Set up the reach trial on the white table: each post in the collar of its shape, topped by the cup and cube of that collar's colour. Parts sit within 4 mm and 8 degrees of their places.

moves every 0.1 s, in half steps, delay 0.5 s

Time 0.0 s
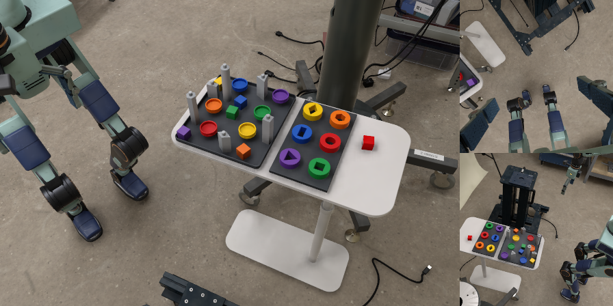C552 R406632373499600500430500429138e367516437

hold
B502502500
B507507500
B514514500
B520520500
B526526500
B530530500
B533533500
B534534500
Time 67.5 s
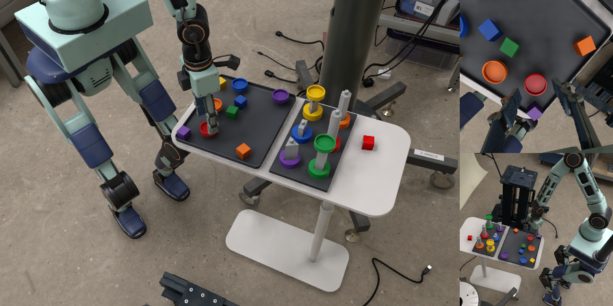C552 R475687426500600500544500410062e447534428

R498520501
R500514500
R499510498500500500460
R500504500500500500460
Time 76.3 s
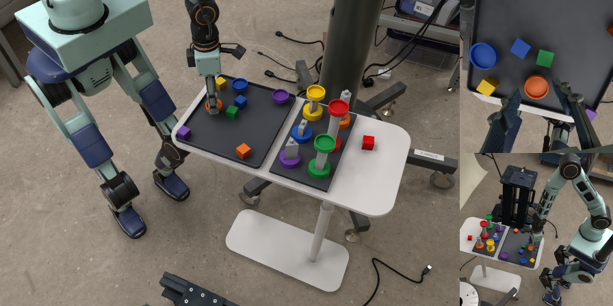C552 R478692448499600501510501400062e459536446

R500502500500500500460
R500500500500500500460
R500500500500500500490
R500500500500500500490
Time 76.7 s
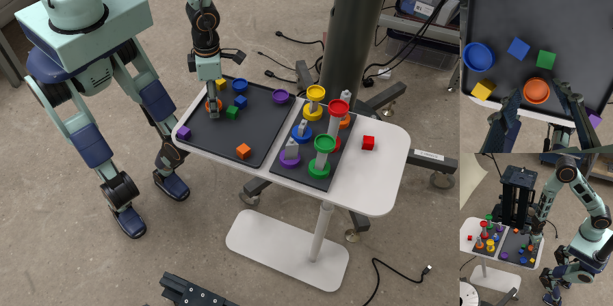C552 R478695448500600501510501400061e463539448

R500500500500500500490
hold
hold
R500488500
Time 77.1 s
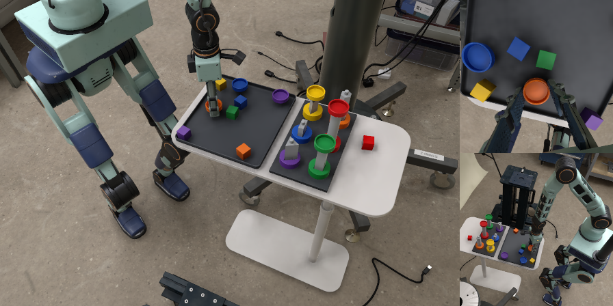C552 R478696448500600501510501400045e463539447

R504472499
R525454495
R545444492
R565442488
R580446484
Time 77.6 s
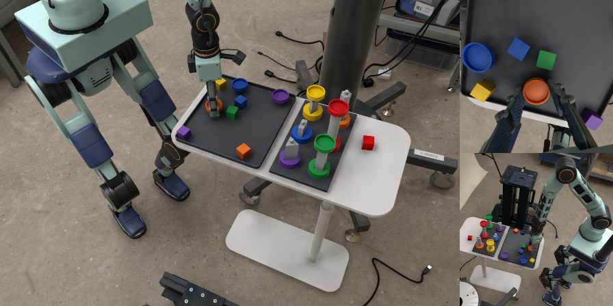C552 R478696448500600501510501400045e463539447

R587452483
R590456483
R593460484
R594464482
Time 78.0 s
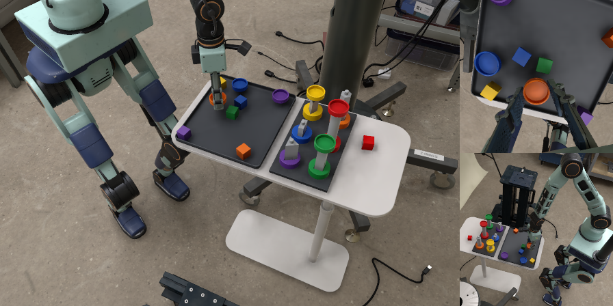C552 R485685447500600500510500400045e454532443

R596466481e523528484
R594468482
R593470481
R596470481
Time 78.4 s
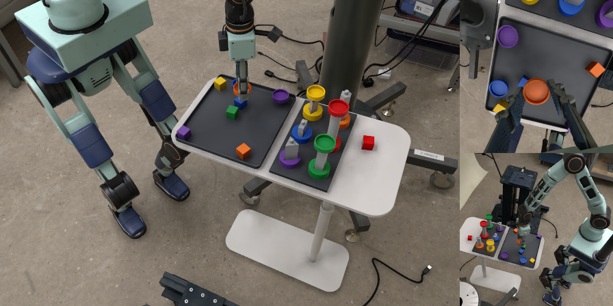C552 R504675443499600500510501400045e454534438

R598470481
R597472483
R594476482
R594478482
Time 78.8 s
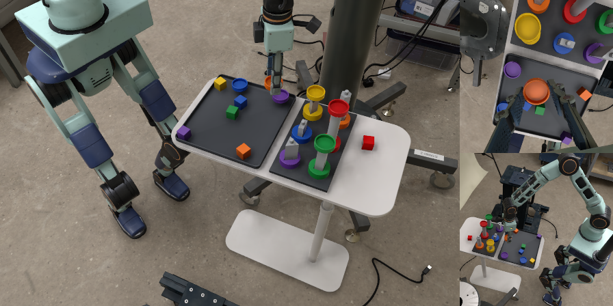C552 R524667439499600501510501400045e460541436

R585486484
R574494486
R548506489
R523512494
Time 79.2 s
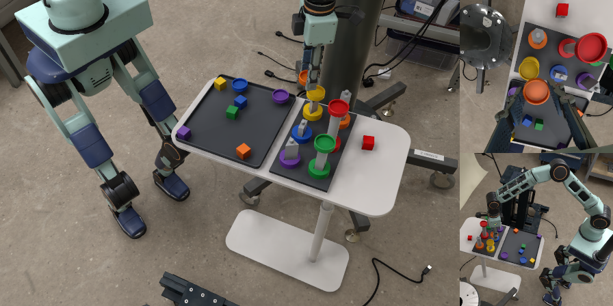C552 R543662435499600501510501400045e467549436

R509508498
hold
hold
R500508497
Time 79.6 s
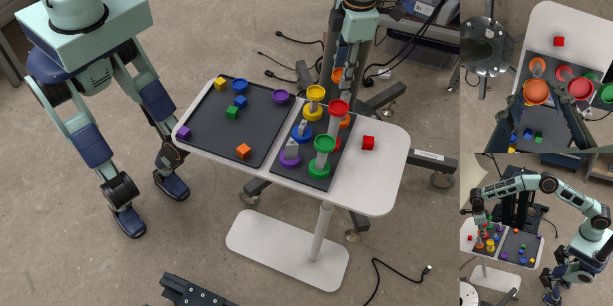C552 R562659431499600501510501400045e479567439

R500516497
R502520499
R500520500
R500522500
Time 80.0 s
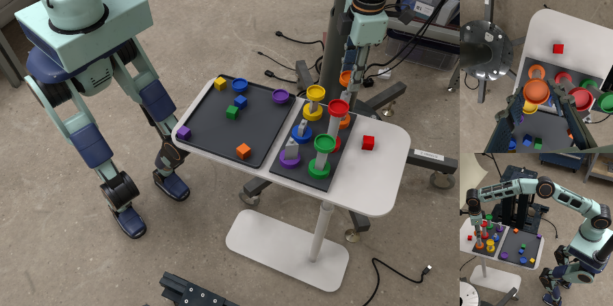C552 R564660431500600500510500400045e479569440

R500520500
R500514500
R500510500
hold
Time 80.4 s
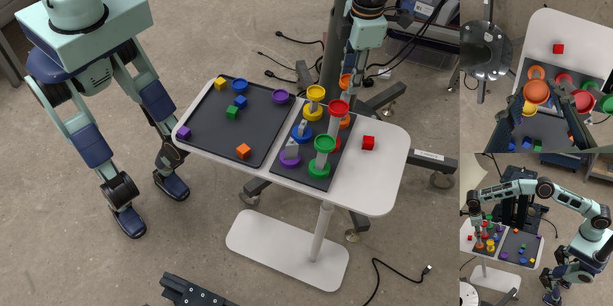C552 R564664430500600500510500400045e480571439

R500502500
hold
hold
R500500500500500500514
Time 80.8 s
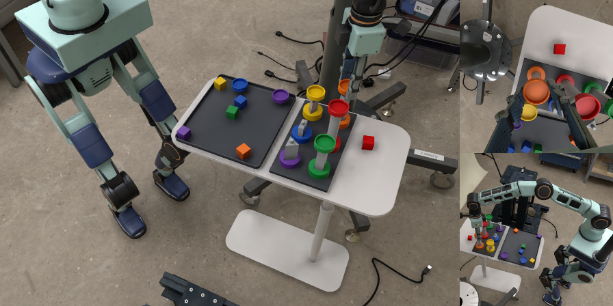C552 R564667430500600500510500400045e480572439

hold
hold
hold
R500492500
R500478500
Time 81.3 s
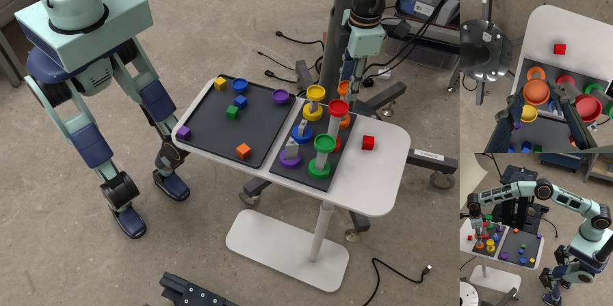C552 R564668430500600500510500400045e480572439

R497462503
R489448506
R473454517
R447478533
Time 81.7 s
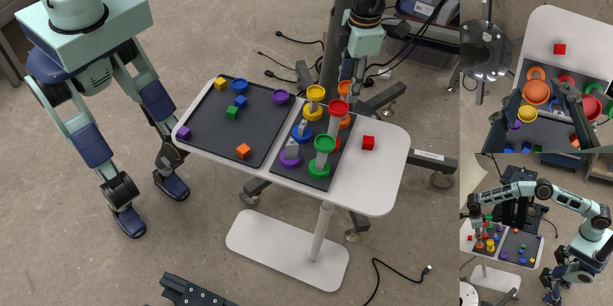C552 R564668430500600500510500400059e480572439

R427506547500500500497
R417526553
R415540554e467450501
R417550553
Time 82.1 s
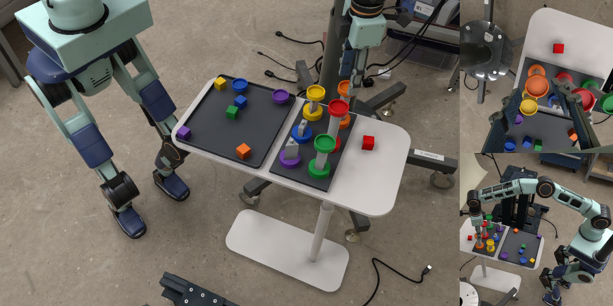C552 R562659431500600500510500400059e477563439

R421558549
R427568547
R441576538
R459578526
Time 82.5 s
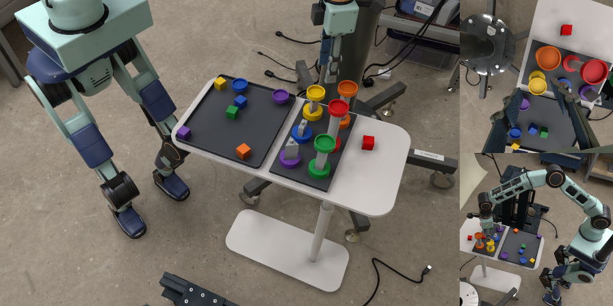C552 R546661442501600499510499400056e468548440

R477564513500500503500
R489544506
R498524501
hold
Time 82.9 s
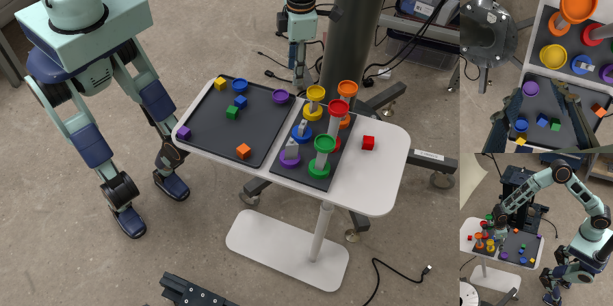C552 R532672451501600500510500400056e466544442

hold
hold
R500504500
R500512500
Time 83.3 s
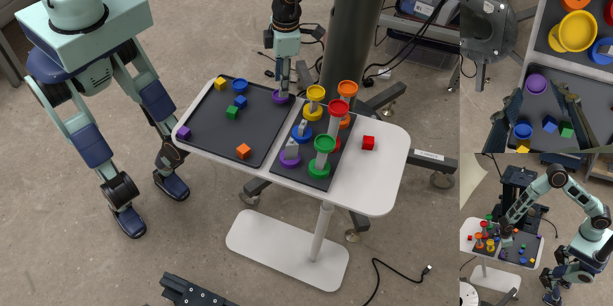C552 R526687455499600500510500400056e471550444

R500520500
R500522500
R500522500
R500518500
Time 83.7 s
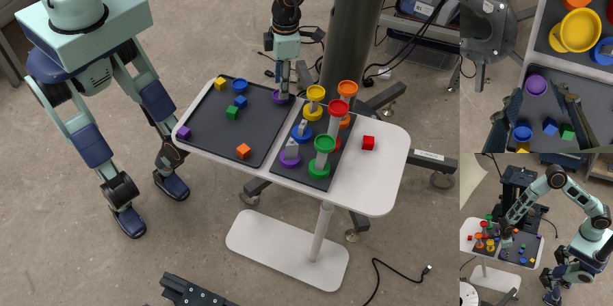C552 R526688455499600500510500400056e471550444

R500510500
R500506500500500500460
R500504500500500500460
R500504500500500500460
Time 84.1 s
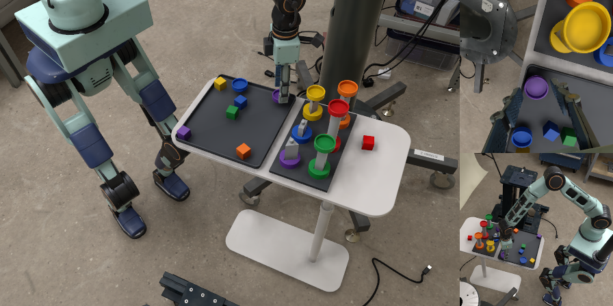C552 R526692455499600500510500400056e473553444

R500502500500500500460
R500502500500500500490
R500502500500500500490
R500502500500500500490
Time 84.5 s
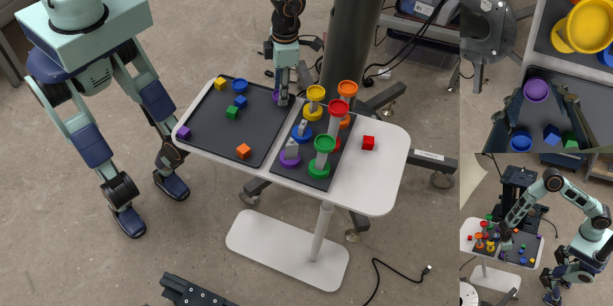C552 R526694455499600500510500400046e474554444

hold
hold
hold
R499492496
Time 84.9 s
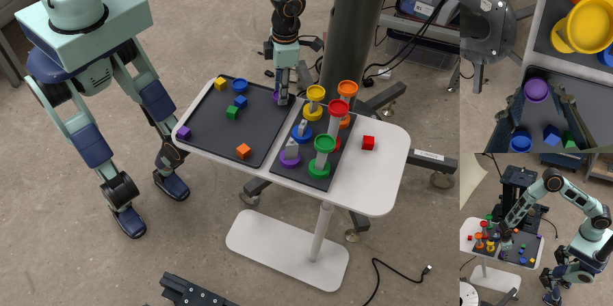C552 R526694455499600500510500400045e474554444

R500478487
R501462466
R503452443
R502448426
R502446418
R504450414
R505452411
R502454411
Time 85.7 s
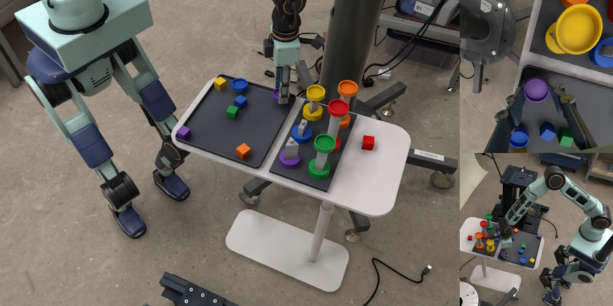C552 R526688450499600500510500400045e469550440

R503452409
R505456411
R505462411500500500500
R502474421
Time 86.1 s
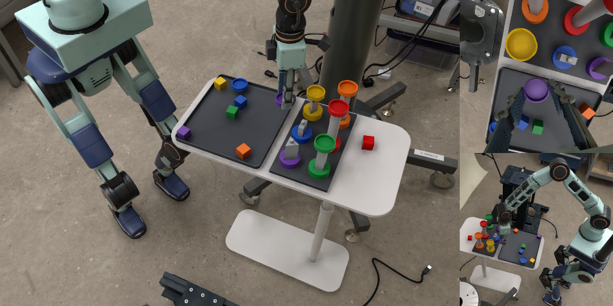C552 R526678434500600500510500400045e464547433

R503484431
R502500455
R499512477
R499510493
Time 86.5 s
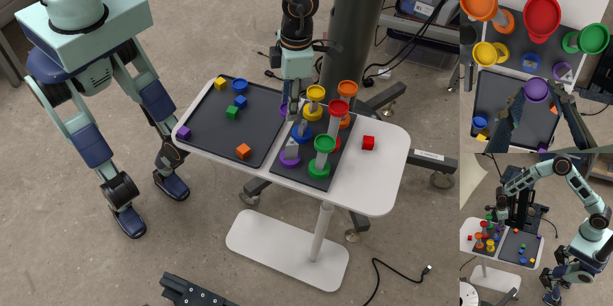C552 R527667412499600500510500400045e457546423

hold
R500500500
hold
R500502500
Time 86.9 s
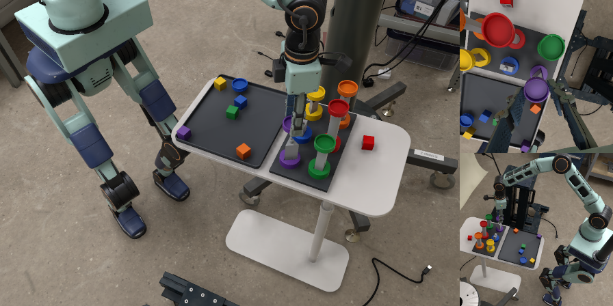C552 R528665400499600501510501400045e456549419

R500508500
R501514502
R501520502
R498522501
R500522500
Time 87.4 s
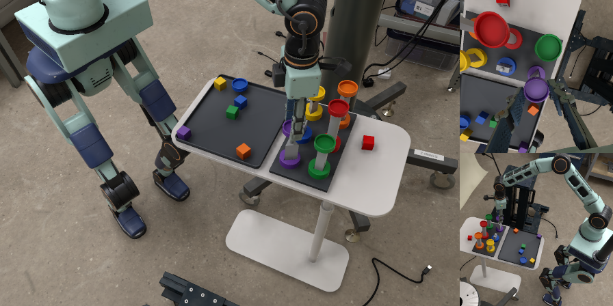C552 R528666399499600500510500400045e456549419

R500520500
R500516500
R500510500
hold
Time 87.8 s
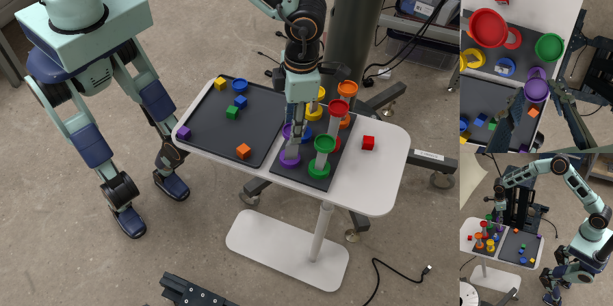C552 R528669400499600500510500400045e457551419

hold
hold
R500500500500500500513
hold
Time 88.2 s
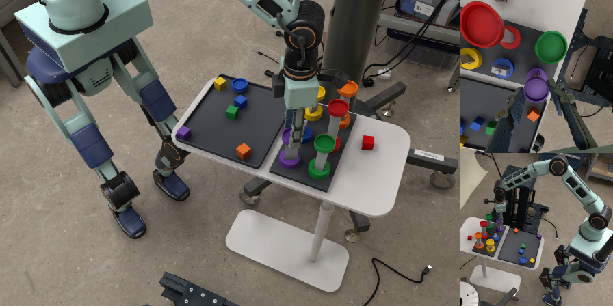C552 R528673400499600500510500400045e458553418

hold
hold
hold
hold
R500492500
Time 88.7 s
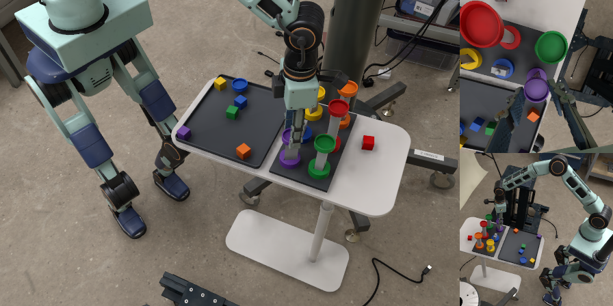C552 R528673400499600500510500400052e458553418

R498480501
R495464509
R491448523e475462510
R480450545
R466468569
R461490589500500500497
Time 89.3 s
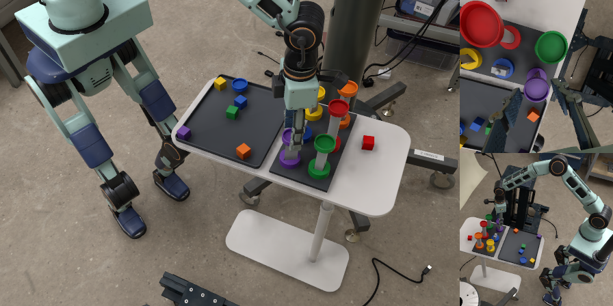C552 R528672400499600500510500400059e458552419

R460506593500500500497
R457520592
R459528588
R460532590
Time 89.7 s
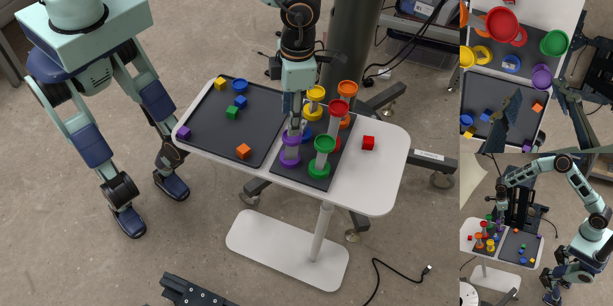C552 R524663407500600500510500400059e452542423

R461532589
R460536587
R460538587
R460542587
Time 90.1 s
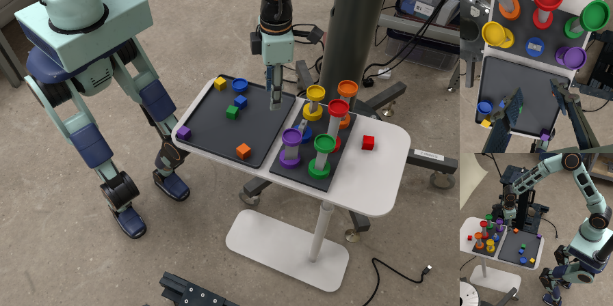C552 R515665427500600499510499400056e451535432

R460544584
R465544578
R472542564
R478538546
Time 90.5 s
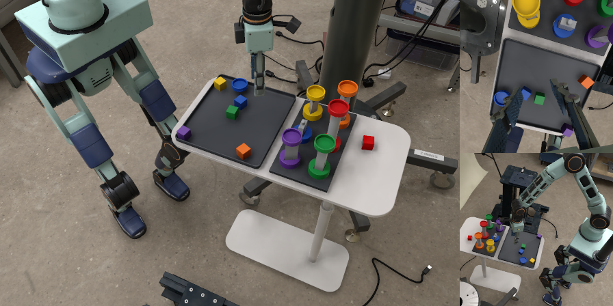C552 R507672446500600500510500400056e454533441

R488530526
R495518509
R500508503
hold
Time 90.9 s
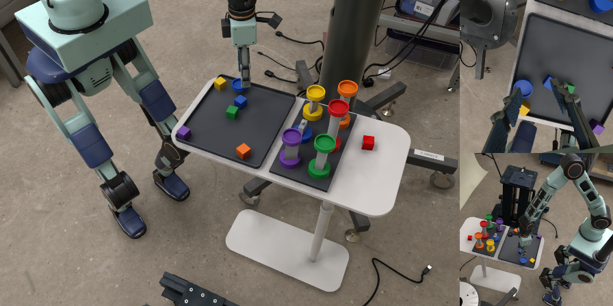C552 R499682463500600500510500400056e460534452

hold
hold
R500504500
R500512500
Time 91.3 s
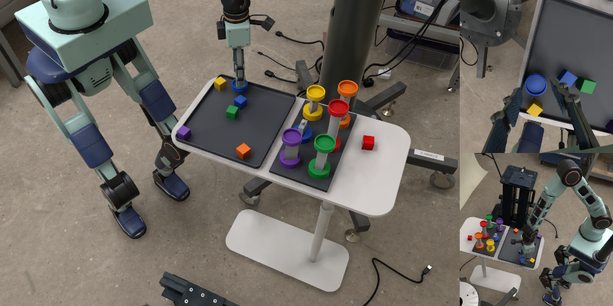C552 R496687468500600500510500400056e463537456

R500518500
R500522500
R500520500
R500516500
R501510502
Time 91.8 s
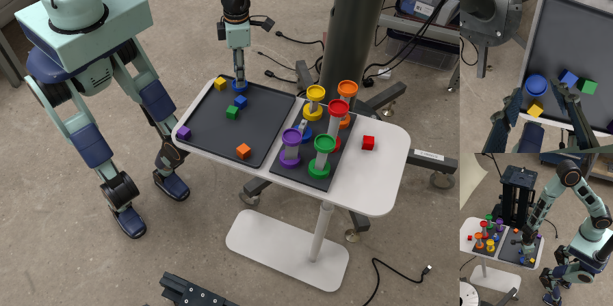C552 R497688468500600500510500400056e463537456

R500508500500500500460
R502504499500500500460
R502502499500500500460
R500502500500500500460
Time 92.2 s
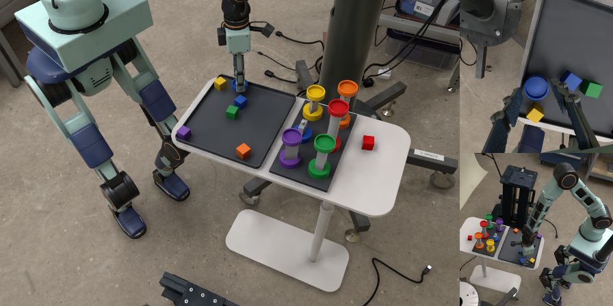C552 R496692468500600500510500400056e467540457

R500502500500500500490
R500502500500500500490
R500502500500500500490
hold
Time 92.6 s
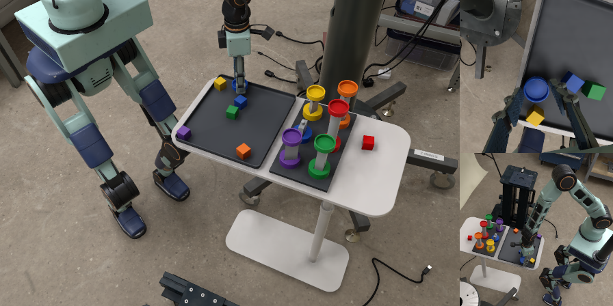C552 R497694468500600500510500400046e468541457

hold
R503490495
R510478487
R526464468
R543456449
R555454432
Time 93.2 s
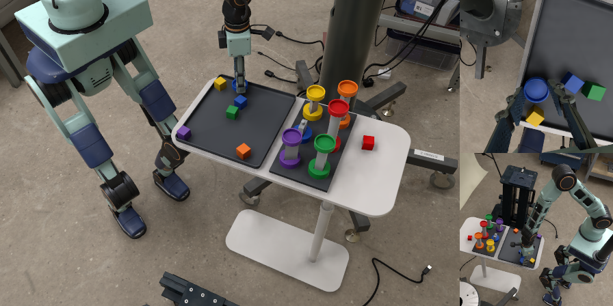C552 R497694468500600500510500400045e468541457

R558460426
R562462424e486510442
R563462422
R563464422
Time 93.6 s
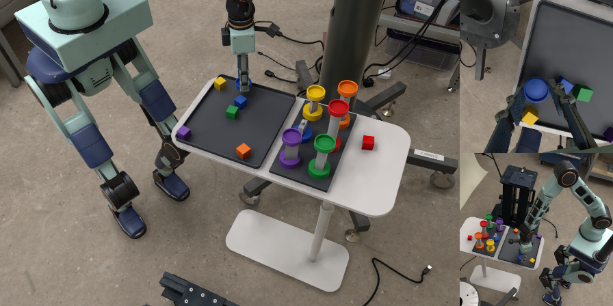C552 R501688463500600500510500400045e465539453

R566466423
R566470423
R564474424
R557482430
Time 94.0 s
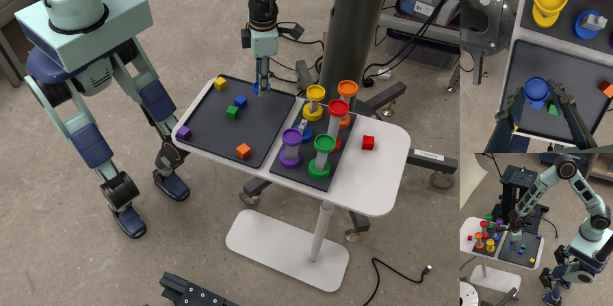C552 R514679447499600500510500400045e461539440

R547492441
R532504461
R518512480
R508510494
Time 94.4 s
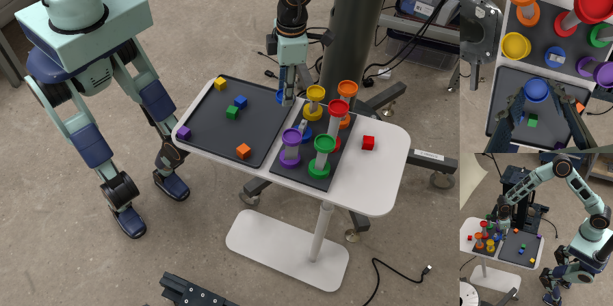C552 R529671428499600501510501400045e461546430

hold
hold
hold
R500508500
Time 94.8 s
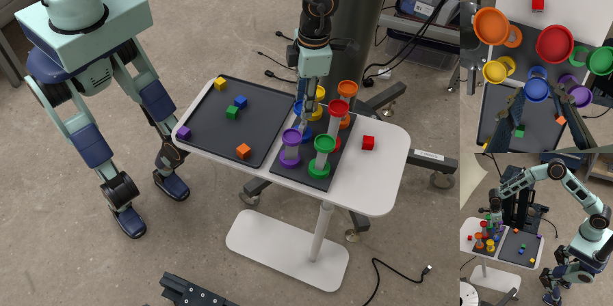C552 R537671419499600501510501400045e464552427

R500516500
R500522500
R500522500
R500522500
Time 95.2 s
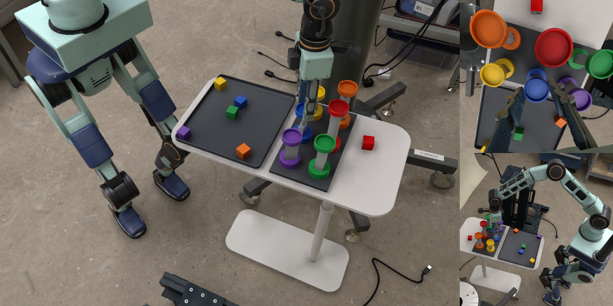C552 R537672419500600500510500400045e465553427

R500520500
R500514500
R500510500
hold
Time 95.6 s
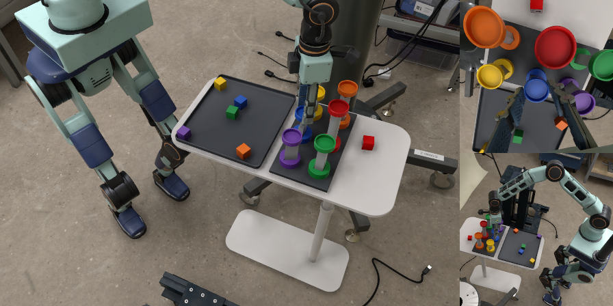C552 R537675419500600500510500400045e466554427

hold
R500502500500500500513
hold
hold
